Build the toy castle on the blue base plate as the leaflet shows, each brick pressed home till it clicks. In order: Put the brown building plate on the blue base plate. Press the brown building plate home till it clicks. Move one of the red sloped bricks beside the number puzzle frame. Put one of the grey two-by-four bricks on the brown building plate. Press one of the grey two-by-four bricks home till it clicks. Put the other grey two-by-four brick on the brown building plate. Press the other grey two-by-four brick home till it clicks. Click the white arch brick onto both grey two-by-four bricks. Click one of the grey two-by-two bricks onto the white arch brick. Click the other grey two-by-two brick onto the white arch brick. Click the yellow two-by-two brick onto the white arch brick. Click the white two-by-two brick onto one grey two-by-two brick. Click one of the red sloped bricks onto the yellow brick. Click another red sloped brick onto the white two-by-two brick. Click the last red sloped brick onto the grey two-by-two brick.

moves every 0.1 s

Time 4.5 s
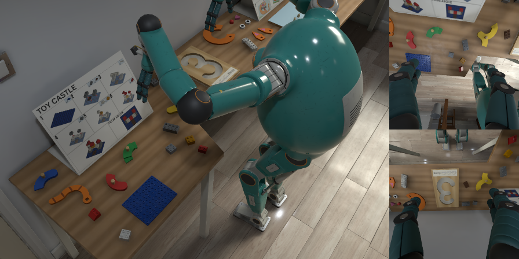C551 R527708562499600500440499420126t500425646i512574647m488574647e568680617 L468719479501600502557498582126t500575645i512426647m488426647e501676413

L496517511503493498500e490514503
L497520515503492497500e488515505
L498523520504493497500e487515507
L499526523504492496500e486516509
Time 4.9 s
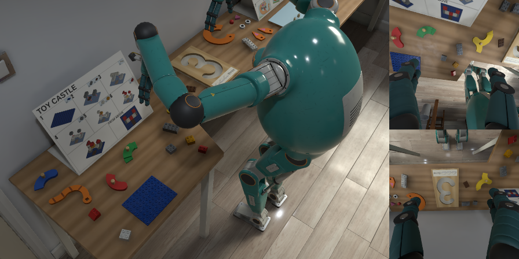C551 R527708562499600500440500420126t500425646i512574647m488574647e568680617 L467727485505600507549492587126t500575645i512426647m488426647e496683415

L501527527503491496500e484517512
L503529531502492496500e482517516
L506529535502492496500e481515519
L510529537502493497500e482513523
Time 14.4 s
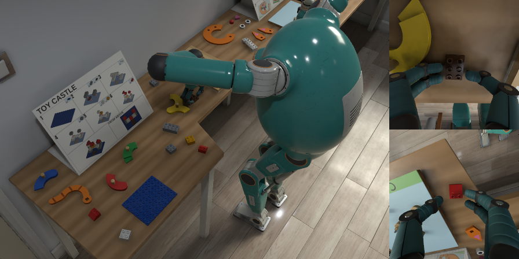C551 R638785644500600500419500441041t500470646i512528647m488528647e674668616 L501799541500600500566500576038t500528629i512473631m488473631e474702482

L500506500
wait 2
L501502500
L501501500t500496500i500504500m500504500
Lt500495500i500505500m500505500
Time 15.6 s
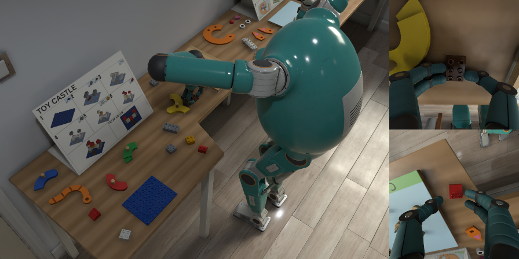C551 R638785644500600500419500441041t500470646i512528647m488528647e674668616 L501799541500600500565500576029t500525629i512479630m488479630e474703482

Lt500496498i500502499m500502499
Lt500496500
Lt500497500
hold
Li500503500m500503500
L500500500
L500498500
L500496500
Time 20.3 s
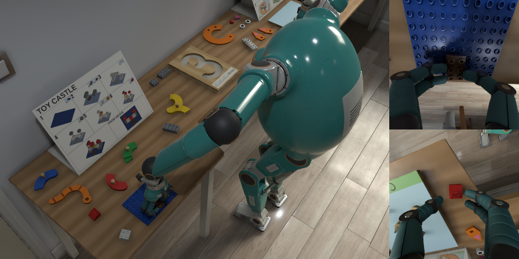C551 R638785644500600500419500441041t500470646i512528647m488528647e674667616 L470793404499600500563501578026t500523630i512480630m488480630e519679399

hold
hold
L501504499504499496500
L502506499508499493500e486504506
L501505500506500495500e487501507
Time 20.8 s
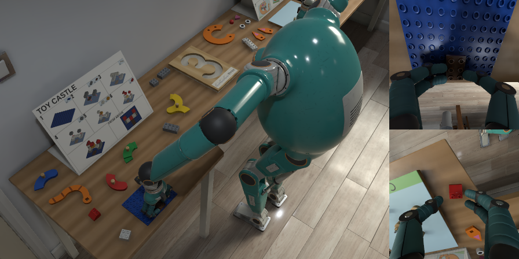C551 R638785644500600500419500441041t500470646i512528647m488528647e674667616 L470795404506600507562491578026t500523630i512480630m488480630e516680400

L500503500e493499504
L500502500e496499503
L500502500e497499502
L501504500500500500500e496500503
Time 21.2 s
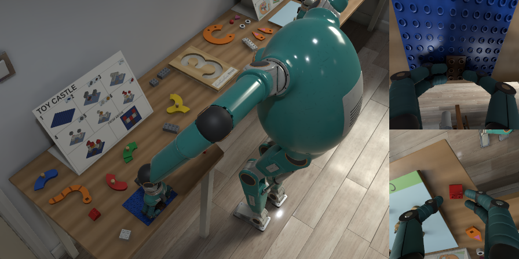C551 R638785644500600500419500441041t500470646i512528647m488528647e674668617 L471796404506600507562490578026t500523630i512481630m488481630e514680401

L499504500e495500503
hold
hold
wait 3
L500502500t500495497i500501501m500501501
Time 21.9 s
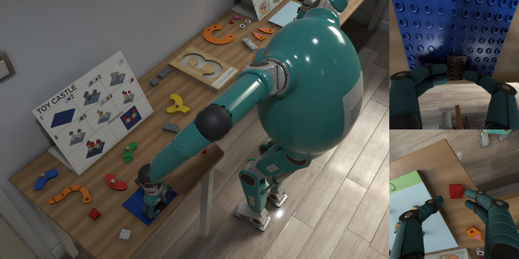C551 R638785644500600500419500441041t500470646i512528647m488528647e674668616 L470796404506600508562491578026t500524630i512481629m488481629e513680402

L500501500t500496498
Lt500499499
L500500500t500501500i500499500m500499500e497498502
Lt500503500i500498500m500498500
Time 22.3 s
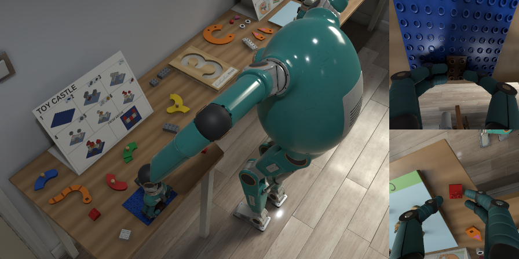C551 R638785644500600500419500441041t500470646i512528647m488528647e674667616 L470796404506600507562491578026t500524630i512481630m488481630e513679402

Lt500504500i500496499m500496499
Li500496500m500496500
hold
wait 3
Li500499500m500499500
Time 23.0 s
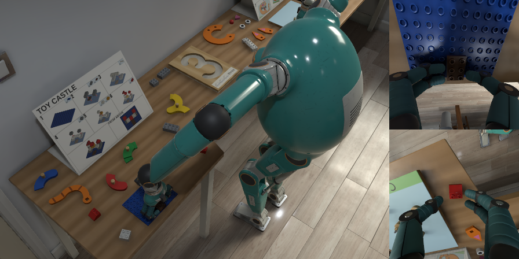C551 R638785644500600500419500441041t500470646i512528647m488528647e674667617 L470796404506600508562490578034t500528629i512477629m488477629e513679402

Lt500499500
L500499500i500499500m500499500
L500496500
L500493500t500494500i500503501m500503501
L499494503496500503500t500487500i500511501m500511501
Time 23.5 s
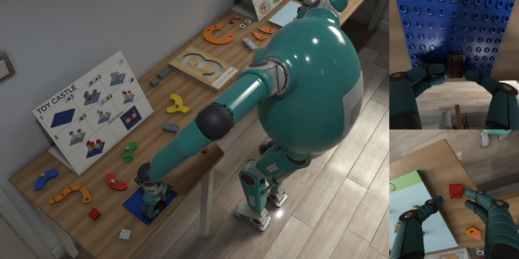C551 R638785644500600500419500441041t500470646i512528647m488528647e674667617 L470794404505600507562491578030t500525630i512478630m488478630e514678402

L497496506493500506500t500487500
L497498506494500505500t500490500i500510500m500510500
Li500505500m500505500
Lt500501500
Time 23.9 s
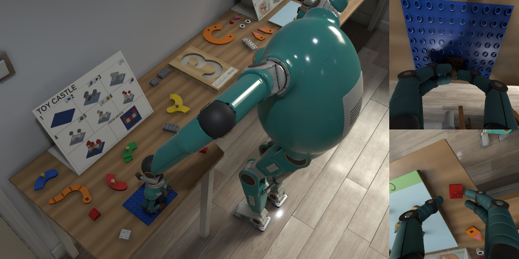C551 R638785644500600500419500441041t500470646i512528647m488528647e674667617 L469793405500600500562500578007t500513630i512488630m488488630e515676402

Lt500499500
Lt500501499i500502500m500502500
Lt500498498i500503499m500503499
L500503500t500499500i500500501m500500501
L500506500i500499500m500499500
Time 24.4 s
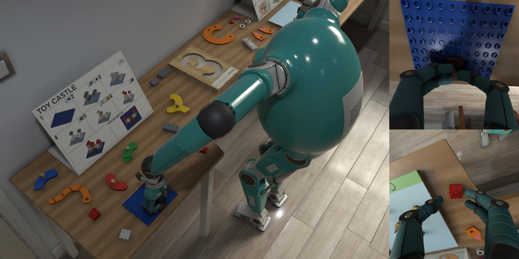C551 R638785644500600500419500441041t500470646i512528647m488528647e674667617 L469794405500600500562500578005t500513629i512490630m488490630e515676402

L500508500
L500510500
L500512500
L500513499i500498502m500498502
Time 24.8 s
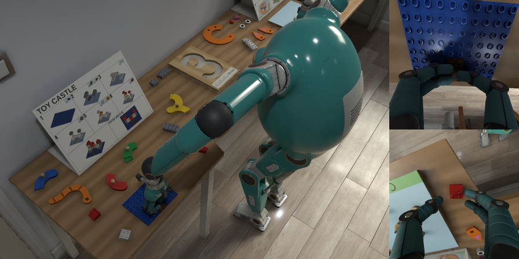C551 R638785644500600500419500441041t500470646i512528647m488528647e674668617 L469795405499600500562501578004t500511627i512490628m488490628e514677402

L500514500t500502502
L501516500t500500502i500499502m500499502
Lt500498501i500501501m500501501
Lt500496500i500502501m500502501
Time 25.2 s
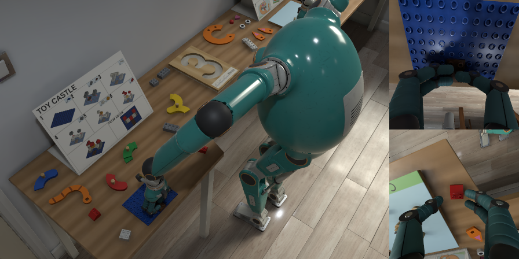C551 R638785644500600500419500441041t500470646i512528647m488528647e674668617 L469796405499600499562501578001t500510625i512492626m488492626e513677403

Lt500496500i500503501m500502501
Li500501502
Lt500500503i500500503m500500504
Lt500502503i500499504m500499504
Lt500502504
Lt500503504i500498504m500498505
L503512503i500498505
L503506503t500504505m500497505
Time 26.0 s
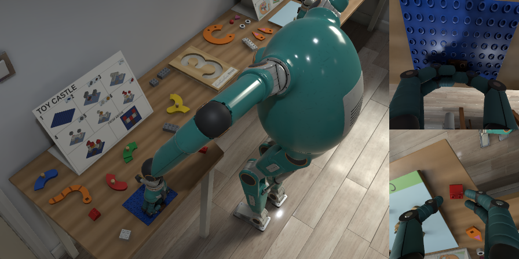C551 R638785644500600500419500441041t500470646i512528647m488528647e674668617 L468796405499600499562501578000t500506623i512494625m488494624e513678403

L503498503i500497505
L502486503m500498504
L501473501m500498502
L501466500t500503502i500498502m500498502
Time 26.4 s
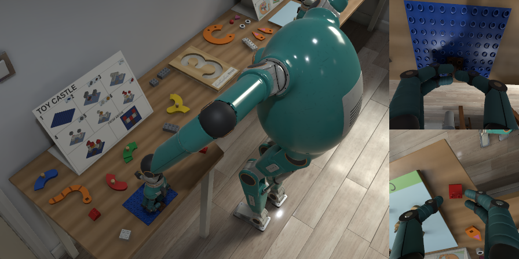C551 R637785644500600500419500441041t500470646i512528647m488528647e674667616 L469790406500600500562500578001t500510628i512491629m488491629e517675401

L501467500i500498501
L500480500t500502501
hold
L500500500
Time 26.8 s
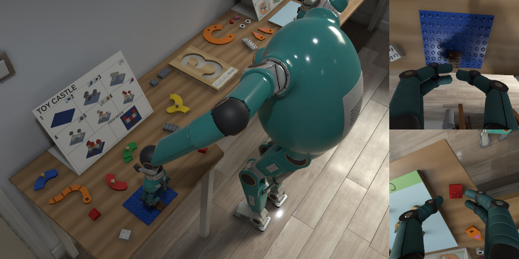C551 R638785644500600500419500441041t500470646i512528647m488528647e674667617 L469781405500600500562501578005t500512630i512490631m488490631e523671400

hold
Lm500499500
Lt500507507i500493507m500492507
Lt500526516i500473516m500473516
Lt500546518i500457517m500457517
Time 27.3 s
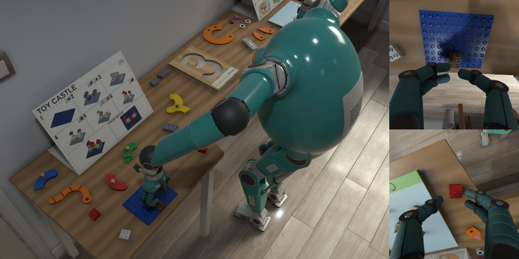C551 R638785644500600500419500441041t500470646i512528647m488528647e674667617 L469781405500600500562500578022t500520637i512481638m488481638e523671400

Lt500551509i500450509m500450509
Li500464502
Lt500519497
Lt500510498i500489498m500489498
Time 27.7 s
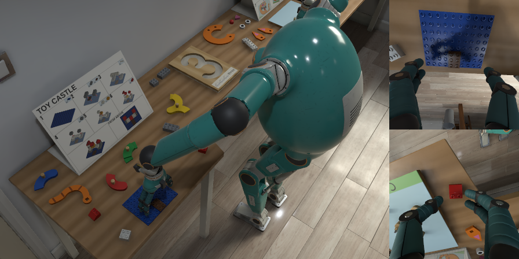C551 R638785644500600500419500441041t500470646i512528647m488528647e674667617 L469781405500600500562500578117t500568647i512434648m488434648e523671400

hold
Lt500504499
Lt500501500
L500500501t500495500i500504500m500504500
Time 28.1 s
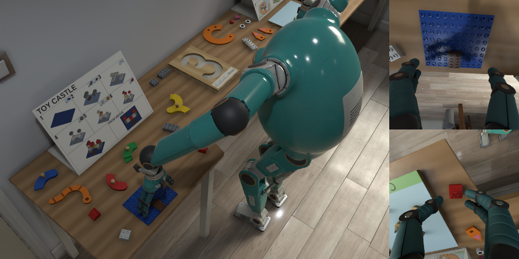C551 R638785644500600500419500441041t500470646i512528647m488528647e674667617 L469781405500600500562500578126t500576645i512427647m488426647e523671400

R498503500 L500499508t500487500i500511500m500512500
R496506499 L502499518500499500500i500511500
R497512499 L503499533500497500500t500490499i500510499m500510499
R499517499 L504498545500495500500t500493500i500510500m500511500
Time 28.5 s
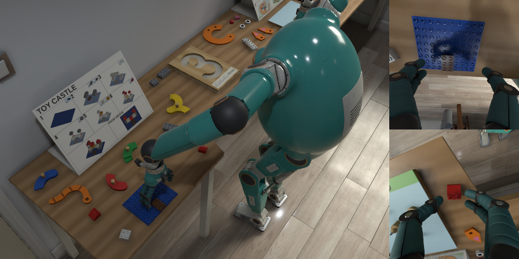C551 R636787644500600500419500441041t500470646i512528647m488528647e673669619 L470780413500600500561500579107t500562646i512439647m488439647e522670401

R501519500 L505499551500494500500t500494500i500511500m500511500
R500516500 L505500554501494500500t500495500i500512500m500512500
R500510500 L505500554501494499500t500494500i500511500m500511500
R500505500t500505500i500496500m500496500 L505500553500493499500t500493500i500511500m500512500
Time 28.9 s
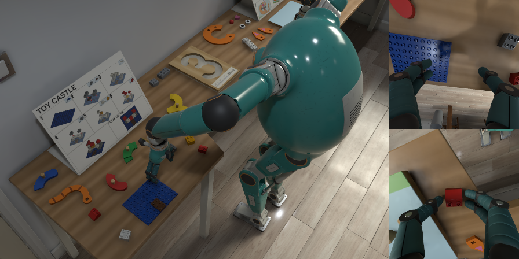C551 R636794644500600500419500441041t500470646i512528647m488528647e672673622 L472780436500600500554500584086t500555646i512452647m488452647e516672403

R500503500i500495500m500495500 L505500554500493500500t500492500i500511500m500512500
Rt500506500i500495500m500495500 L506500554500493500500t500491500i500512500m500512500
Rt500506500i500495500m500495500 L505499553500493500500t500491500i500512500m500512500
Rt500506500i500495500m500495500 L505500553501493500500t500491500i500506500m500505500
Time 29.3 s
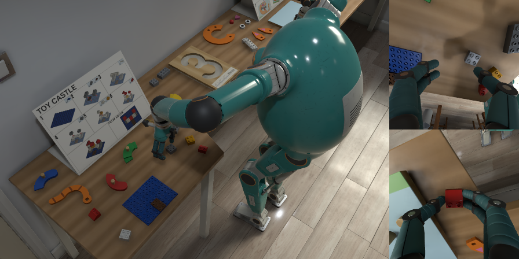C551 R636795644500600500419500441031t500475646i512524647m488524647e671674623 L474780456500600499546501589066t500547646i512464647m488464647e506678408

Rt500501500i500495500m500495500 L505500554501493500500t500491500i500505500m500505500
Rt500507498i500496499m500496499 L505501554500493500500t500489500i500504500m500503500
Rt500514495i500491497m500491497 L505501553500494500500t500499500i500502500m500502500e468521530
Rt500520492i500488495m500488495 L504503549500495500500t500494499i500508499m500507499
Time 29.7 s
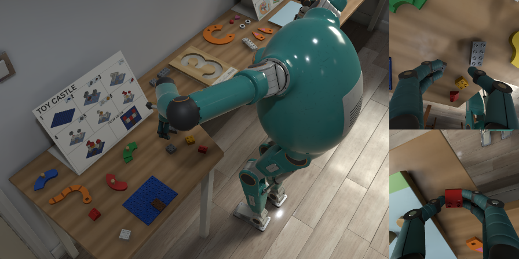C551 R636795644500600500419500441027t500477646i512522647m488522647e671674623 L476781482500600500536500593048t500535646i512470647m488470647e492687418

Rt500518493 L503506540500496500500t500495500i500501500m500501500
Rt500518493i500486495m500486495 L503510528500497500500t500492499i500505499m500504499
L502512515t500498500i500498500m500498500
L501512504t500499500
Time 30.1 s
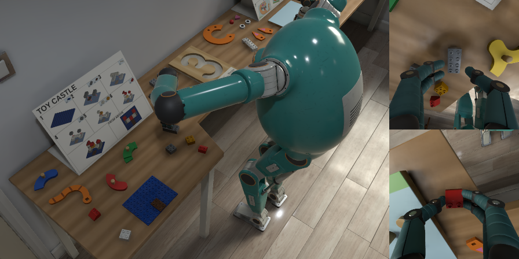C551 R636795644500600500419500441026t500478645i512522646m488522646e671674623 L477784495500600500532500595039t500530645i512474646m488474646e484694428

hold
L500503499
hold
hold
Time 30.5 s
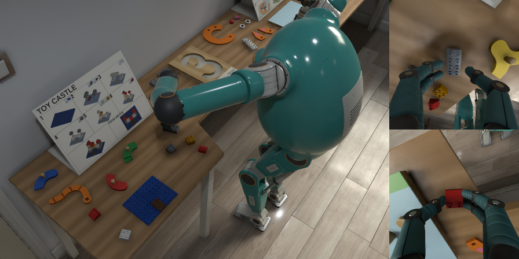C551 R636795644500600500419500441026t500478645i512522646m488522646e671674623 L477786495500600500532500595041t500530645i512472647m488472646e484695429

hold
R500491500
R497482498
R484477491
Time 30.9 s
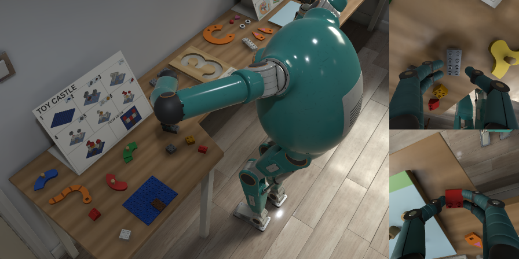C551 R636791643500600500419500441026t500478645i512522646m488522646e672671620 L477786495500600500532500595041t500530645i512472647m488472646e484695429

R470477482
R460484477
R456493474
R454498472
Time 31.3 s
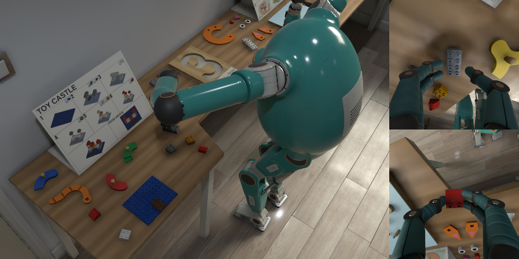C551 R621784634500600500419500441026t500478645i512522646m488522646e671672622 L477786495500600500532500595041t500530645i512472647m488472646e484695429

R453499472499500500500
R453500472
R454500472
R454500472
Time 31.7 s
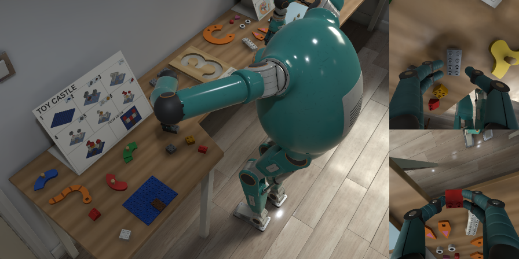C551 R598784621500600500419500442026t500478645i512522646m488522646e662685633 L477786495500600500532500595041t500530645i512472647m488472646e484695429

R454500472e460534524
R454501472500499500500
R454501471
R456501470 L500500500
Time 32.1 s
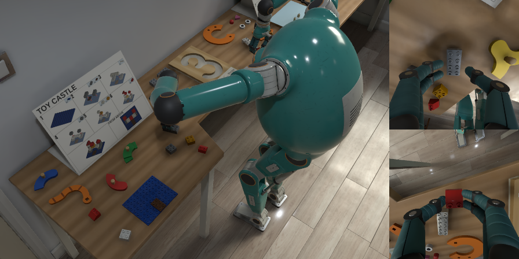C551 R578784608500600500419500441026t500478645i512522646m488522646e643700642 L477786495500600500532500595041t500530645i512472647m488472646e484695429

R457500468
R459500467
R460500465
R461500463e441520491
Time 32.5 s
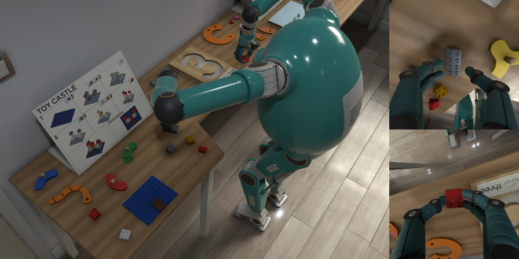C551 R560784593500600500419500441026t500478645i512522646m488522646e618713643 L477786495500600500532500595041t500530645i512472647m488472646e484695429

R462500462e441515486
R464500461e444515482
R464501460
R465501460
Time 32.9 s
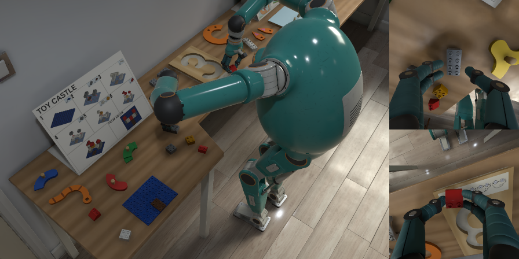C551 R544784577500600500419500441026t500478645i512522646m488522646e594720636 L477786495500600500532500595041t500530645i512472647m488472646e484695429

R465500460
R464500459
R465500460
R464500459
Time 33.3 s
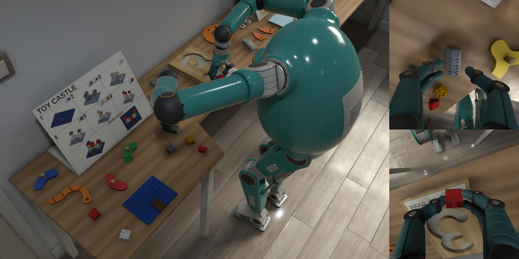C551 R529784559501600500419500441026t500478645i512522646m488522646e574724622 L477786495500600500532500595041t500530645i512472647m488472646e484695429

R465502460
R466506461
R469511465501500501500
R478518474e482505470
